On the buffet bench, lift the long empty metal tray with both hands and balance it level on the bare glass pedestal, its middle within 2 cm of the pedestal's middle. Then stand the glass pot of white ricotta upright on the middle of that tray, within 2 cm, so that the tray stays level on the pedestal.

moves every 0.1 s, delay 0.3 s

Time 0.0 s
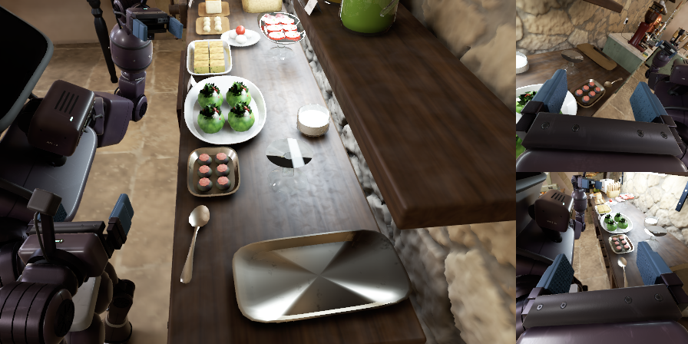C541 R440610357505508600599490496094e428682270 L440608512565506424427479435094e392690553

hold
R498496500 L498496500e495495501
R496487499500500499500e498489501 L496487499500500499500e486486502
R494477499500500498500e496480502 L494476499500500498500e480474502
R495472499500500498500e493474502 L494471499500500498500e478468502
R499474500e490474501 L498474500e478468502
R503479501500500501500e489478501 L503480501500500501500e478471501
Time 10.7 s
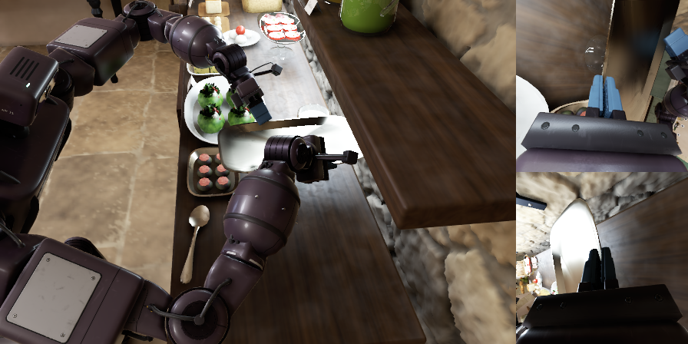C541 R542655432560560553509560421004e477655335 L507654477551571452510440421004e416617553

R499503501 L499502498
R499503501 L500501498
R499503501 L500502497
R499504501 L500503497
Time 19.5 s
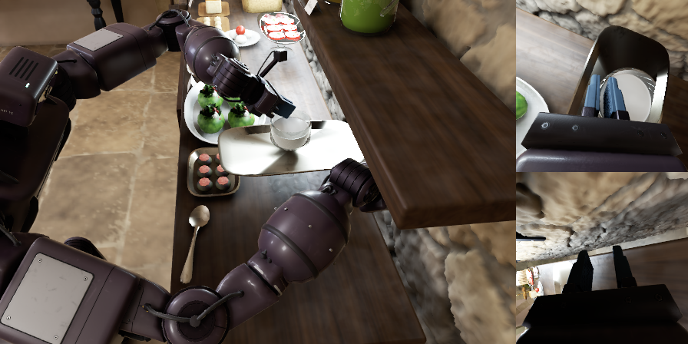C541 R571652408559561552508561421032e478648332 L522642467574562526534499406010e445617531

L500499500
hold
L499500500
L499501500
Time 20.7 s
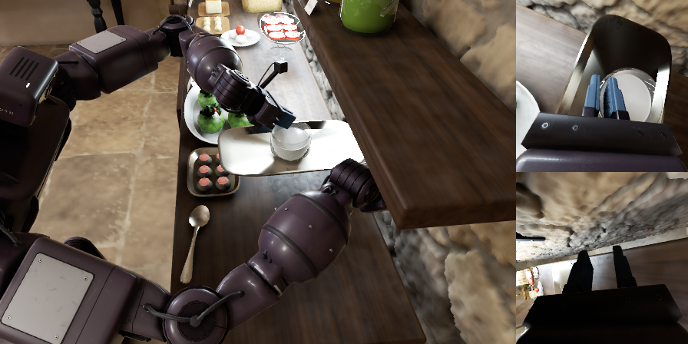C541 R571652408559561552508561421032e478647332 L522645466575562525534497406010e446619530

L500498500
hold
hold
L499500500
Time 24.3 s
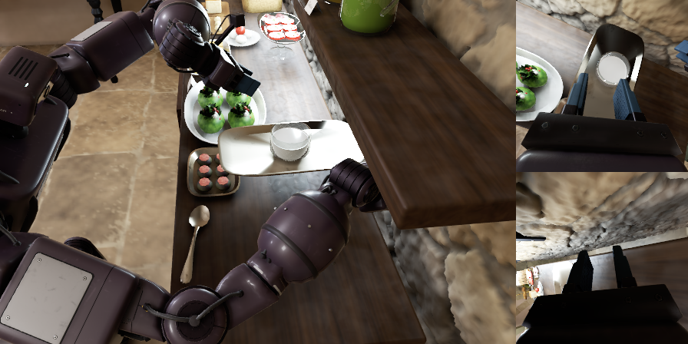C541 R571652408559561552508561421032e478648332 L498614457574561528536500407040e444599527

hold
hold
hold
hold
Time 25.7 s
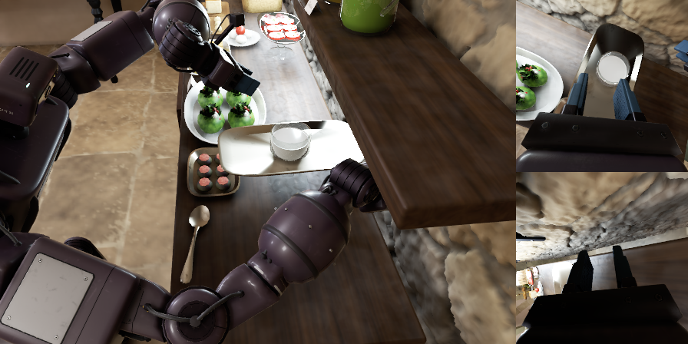C541 R571652408559561552508561421032e478648332 L498614457574561528536500407040e444599527

done
